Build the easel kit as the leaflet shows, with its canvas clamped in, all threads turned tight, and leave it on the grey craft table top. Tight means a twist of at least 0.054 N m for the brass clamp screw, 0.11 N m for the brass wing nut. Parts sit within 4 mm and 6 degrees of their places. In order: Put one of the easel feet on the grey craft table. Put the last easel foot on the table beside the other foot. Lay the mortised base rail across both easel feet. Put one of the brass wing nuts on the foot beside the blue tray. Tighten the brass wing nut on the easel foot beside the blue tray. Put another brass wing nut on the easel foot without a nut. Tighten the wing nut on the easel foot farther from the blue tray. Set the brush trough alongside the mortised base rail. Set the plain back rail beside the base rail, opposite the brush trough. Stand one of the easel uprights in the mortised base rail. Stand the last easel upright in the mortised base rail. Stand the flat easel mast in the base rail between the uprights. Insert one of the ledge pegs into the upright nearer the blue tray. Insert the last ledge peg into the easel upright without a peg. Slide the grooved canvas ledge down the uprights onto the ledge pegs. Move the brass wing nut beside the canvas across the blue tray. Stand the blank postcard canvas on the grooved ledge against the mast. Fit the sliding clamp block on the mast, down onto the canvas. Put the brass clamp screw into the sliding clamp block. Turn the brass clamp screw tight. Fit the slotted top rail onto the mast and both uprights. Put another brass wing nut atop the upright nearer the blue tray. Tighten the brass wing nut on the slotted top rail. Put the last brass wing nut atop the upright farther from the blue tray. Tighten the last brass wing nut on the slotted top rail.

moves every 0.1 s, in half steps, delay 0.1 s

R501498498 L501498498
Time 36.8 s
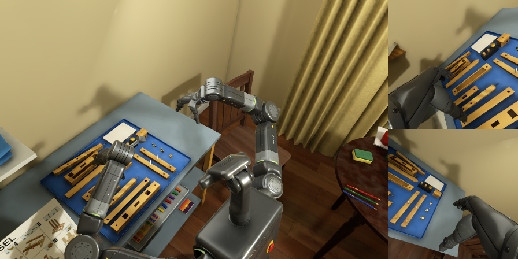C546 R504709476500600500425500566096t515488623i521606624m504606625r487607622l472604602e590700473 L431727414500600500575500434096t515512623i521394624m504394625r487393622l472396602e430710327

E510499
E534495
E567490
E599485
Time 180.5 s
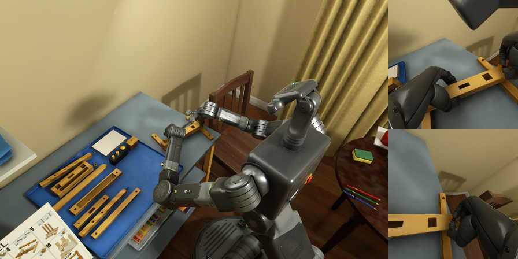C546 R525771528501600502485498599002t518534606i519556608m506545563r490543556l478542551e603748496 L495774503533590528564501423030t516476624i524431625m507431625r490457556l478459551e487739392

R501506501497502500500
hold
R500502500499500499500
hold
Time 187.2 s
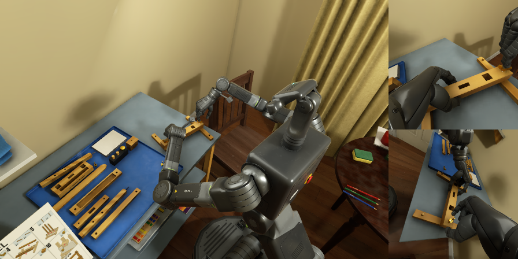C546 R528761526500600500412500452020t515522624i515571625m506543574r490540567l479539560e617732514 L495774503533590528564501423030t516476624i524431625m507431625r490457556l478459551e487739392

R489530506
R482512516500498500500
R485500524
R493500527500498500500
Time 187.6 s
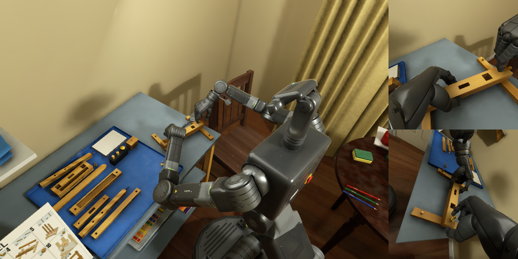C546 R526766528500600500413500451020t515522624i515571625m506543574r490540567l479539560e615733513 L495774503533590528564501423030t516476624i524431625m507431625r490457556l478459551e487739392

R506498528500498500500
R514498528500496500500i499499500
R524498521
R528500511500498500500
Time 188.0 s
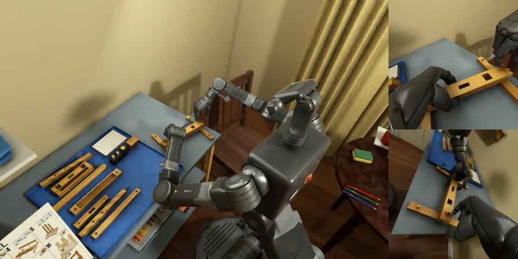C546 R527766533500600500414500449021t515522624i515573625m506543574r490540567l479539560e613731513 L495774503533590528564501423030t516476624i524431625m507431625r490457556l478459551e487739392

R530500495500498500500i500497500
R528500486500496500500i500496500
R520500477
R508500472500496500500
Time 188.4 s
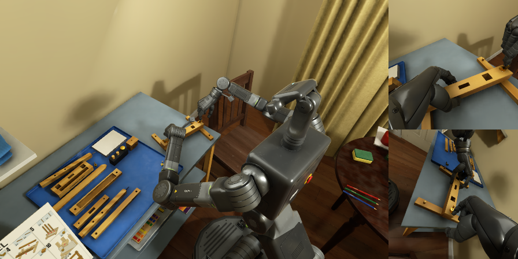C546 R532766533500600500415500448021t515522624i514573626m506543574r490540567l479539560e618732514 L495774503533590528564501423030t516476624i524431625m507431625r490457556l478459551e487739392

R497500469
R486500472499496499500i501499500
R476500479i501501500
R470500490500496500500
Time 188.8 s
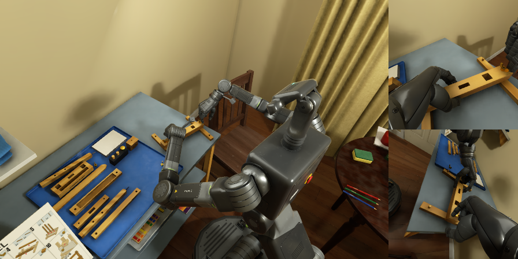C546 R532766528500600500416500446019t515522624i515568625m506543574r490540567l479539560e619733513 L495774503533590528564501423030t516476624i524431625m507431625r490457556l478459551e487739392

R469498503i500503500
R472498512500498500500i499504500
R479498521500498500500i499504500
R488498527500496500500
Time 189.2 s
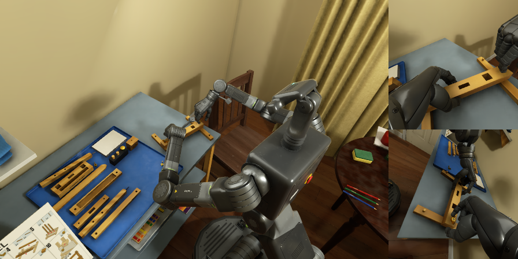C546 R527766527500600500417500444019t515522624i516569625m506543574r490540567l479539560e613732513 L495774503533590528564501423030t516476624i524431625m507431625r490457556l478459551e487739392

R499500530i499503500
R510500530500498500500
R522500524501498501500i499500500
R527498515i499498500
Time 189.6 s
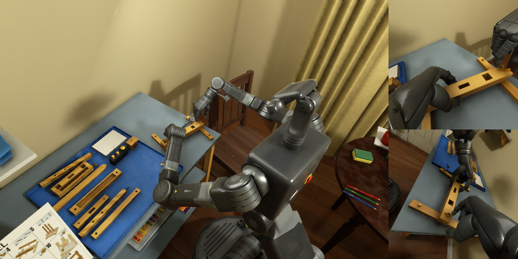C546 R526766533500600499418500443022t515522624i515574625m506543574r490540567l479539560e610730513 L495774503533590528564501423030t516476624i524431625m507431625r490457556l478459551e487739392

R530500501501496499500i500496500
R528500491
R522500480499496499500i501494500
R515500473i501494500
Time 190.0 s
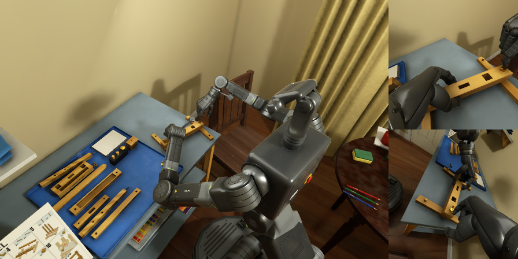C546 R531766534500600500419500441022t515522624i514575626m506543574r490540567l479539560e614730514 L495774503533590528564501423030t516476624i524431625m507431625r490457556l478459551e487739392

R502500469500496500500i501495500
R491500469
R478498476500496500500
R473500485i500502500
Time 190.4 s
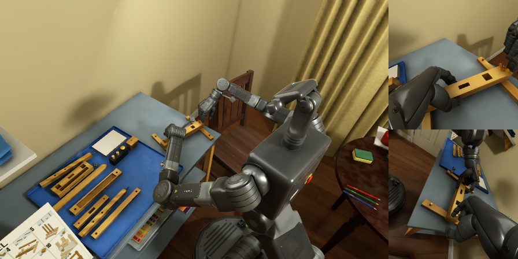C546 R533766529500600500420500440019t515522624i515567625m506543574r490540567l479539560e617732513 L495774503533590528564501423030t516476624i524431625m507431625r490457556l478459551e487739392

R469500498500496500500i500504500
R469498509
R475498517500498500500i499505500
R483498526500498500500
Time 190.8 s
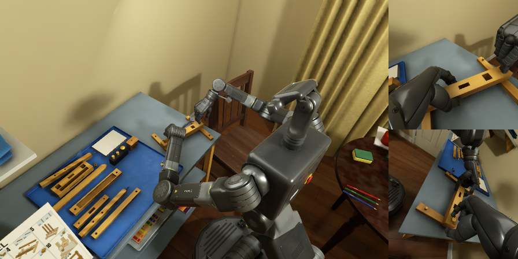C546 R527766528500600500422500438019t515522624i516568625m506543574r490540567l479539560e611731513 L495774503533590528564501423030t516476624i524431625m507431625r490457556l478459551e487739392

R496500530500496500500i499504500
R506498531
R517500525
R524498518501498501500i500498500
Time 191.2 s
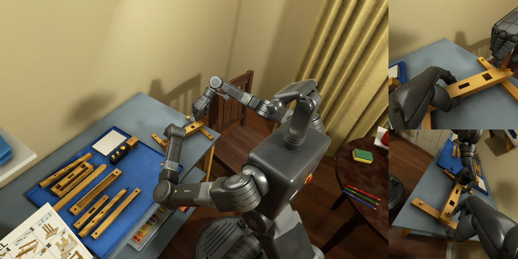C546 R526766533500600500423500436022t515522624i515575625m506543574r490540567l479539560e607729513 L495774503533590528564501423030t516476624i524431625m507431625r490457556l478459551e487739392

R528500505500496500500i500496500
R530500495
R527500484500498500500i500494500 Lt501467488m498515495
R521500476500496500500i501494500
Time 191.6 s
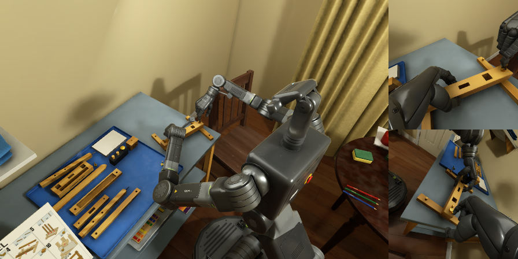C546 R530766535500600500424500435023t515522624i514575625m506543574r490540567l479539560e611729514 L495774503533590528563501423030t516476624i524431625m507431625r490457556l478459551e487739392

R508500472i501494500
R495500468499496499500i501497500
R483500472
R474500478500496500500i500502500
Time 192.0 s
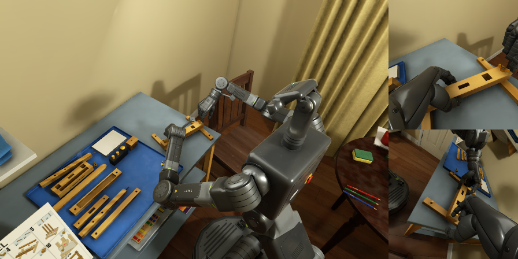C546 R533766530500600500426500433019t515522624i515567625m506543574r490540567l479539560e614731513 L495774503533590528563501423030t515476624i524431625m506431625r490457556l478459551e487739392

R469500492i500503500
R469498503500496500500i500504500
R472498514i499505500
R479498521500498500500i499505501
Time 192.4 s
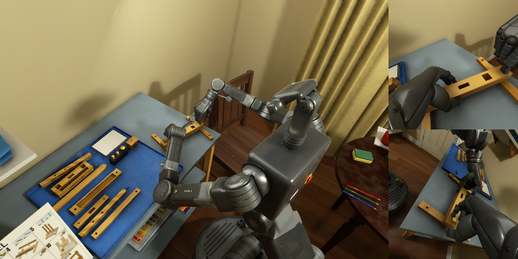C546 R527767528500600500427500431019t515522624i516568625m506543574r490540567l479539560e609731513 L495774503533590528563501423030t515475624i524431625m506431625r490457556l478459551e487739392

R489498528501498501500i499504501
R500500531
R513500527500496500500i499500500
R521500521
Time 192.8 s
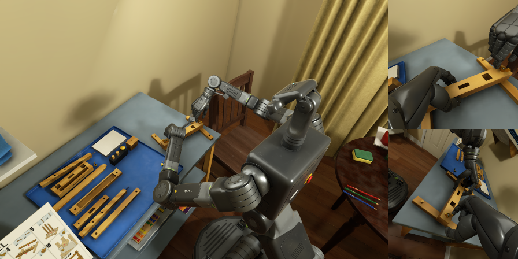C546 R525767533500600500428500430022t515522624i515574626m506543574r490540567l479539560e604728513 L495774503533590528563501423030t515476624i524431625m506431625r490457556l478459551e487739392

R528498511501498499500i500498499
R531498502501498499500i500496499
R528500488500496500500
R522500480i501495499
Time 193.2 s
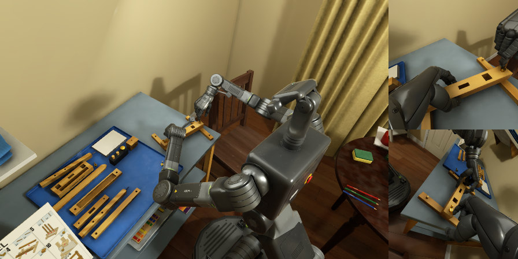C546 R529766535500600500430500429023t515522624i514575626m506543574r490540567l479539560e607727514 L495774503533590528563501423030t515476624i524431625m506431625r490457556l478459551e487739392

R512500473500496500500i501495500
R501500467e514506500
R488500469500496500500
R478500476
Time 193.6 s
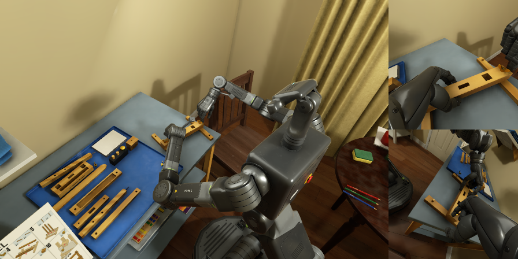C546 R532767531500600500431500427019t515522624i515568625m506543574r490540567l479539560e612730514 L495774503533590528563501423030t515476624i524431625m506431625r490457556l478459551e487739392

R472498486500496500500i500502500
R469498498i500503500
R470498510500496500500i500504500
R475500517i500504501
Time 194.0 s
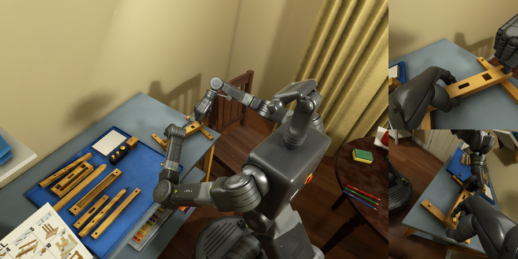C546 R528767528500600500433500426019t515522624i516568625m506543574r490540567l479539560e608729513 L495774503533590528563501423030t515476624i524431625m506431625r490457556l478459551e487739392

R485498513i499504501
Ri499503500
Ri499501500
hold
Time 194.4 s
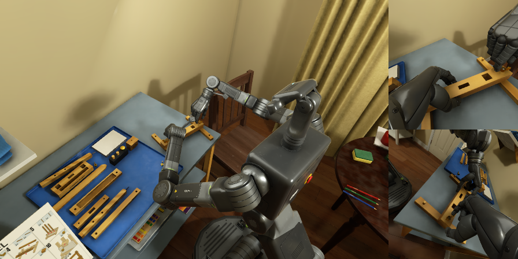C546 R524767530500600500434500425022t515522624i515573626m506543574r490540567l479539560e603727513 L495774503533590528563501423030t515475624i524431625m506431625r490457556l478459551e487739392

hold
Ri500499500
Ri500498500
R503496497
R506492491i500497499
R508482489
R508470491i500499500
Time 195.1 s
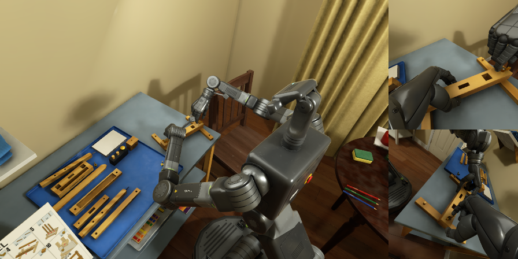C546 R525766529500600500434500425021t515522624i515572626m506543574r490540567l479539560e604727513 L495774503533590528563501423030t515476624i524431625m506431625r490457556l478459551e487739392

R506468497
hold
R501494499
hold
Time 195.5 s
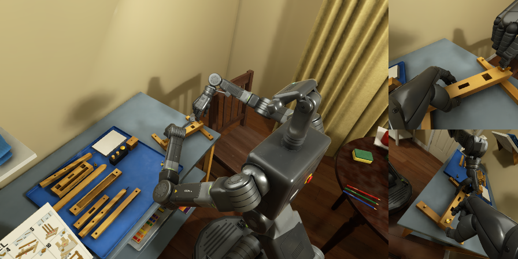C546 R526761528500600500434500425021t515522624i515572626m506543574r490540567l479539560e606726514 L495774503533590528563501423030t515476624i524431625m506431625r490457556l478459551e487739392

hold
R493504496500486500500t500502500i500496500
R486510492500476500500t500507500i500494500
R486508492500480500500t500510501i500494500
R494504494t500504500i500494499 Lt500467488i498518495m500515495
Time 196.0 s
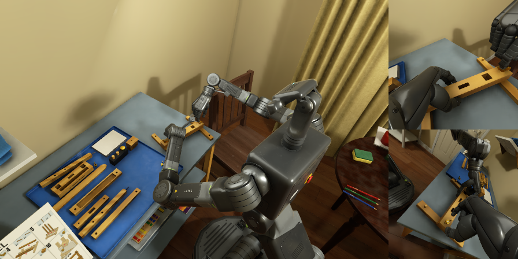C546 R525762528500600500440500420017t515524624i515568626m506543574r490540567l479539560e602725514 L495774503533590528564501423030t515476624i524431625m506431625r490457556l478459551e487739392

Rt500504500i500495500
Rt500503499i500496499r500500499l500501499
R500502500t500507498i501493498m500500497r500500497l501501498
R500508500t500499500i500499500m500501500r500500499l501500500
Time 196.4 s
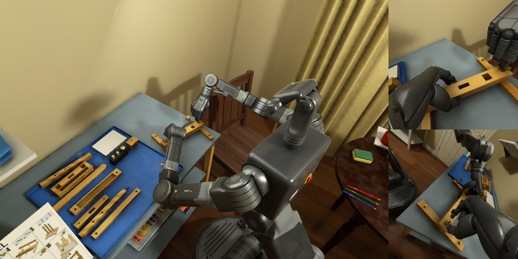C546 R524763527500600500443500418007t515531624i515562625m506543574r490540566l479539560e601725513 L495774503533590528564501423030t515476624i524431625m506431625r490457556l478459551e487739392

R500518500t500502500i500497500m500501500l501500500
R500524500500504500500t501505499i501495499m500500497r500500498l500500498
R500518500500528500500t500499500i500501500m500500501r500500501l500500501
R500508500500556500500i499504501
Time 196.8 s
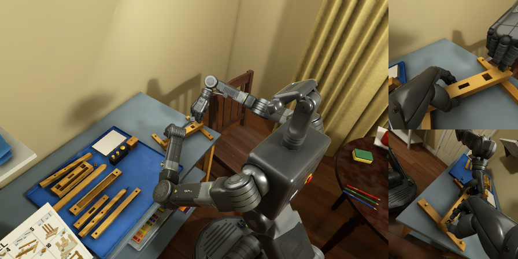C546 R524766527500600500442500418001t516535624i516557624m506544573r490540565l479539558e601726513 L495774503533590528564501423030t515476624i524431625m506431625r490457556l478459551e487739392

R501500499500574500500t500497501i499506501m500500502
R501498499500576500500t500498501i499503501m500500501
R500498500500576500500
R500498500500576500500t501500501
